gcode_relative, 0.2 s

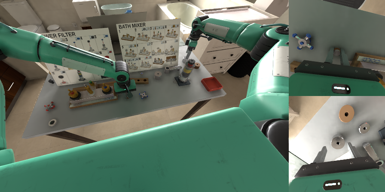R 698 -506 64, -1 -1 -100, -86 50 0, 71. L 461 6 12, 1 0 -100, 0 100 0, 22. Base. Camera 123 -19 528, 52 -13 -85, -24 -97 0

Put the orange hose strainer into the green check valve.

T2 G91 G1 X0.3 Y0.7 Z5.6 A0.0 B0.0 C0.0 S0.0
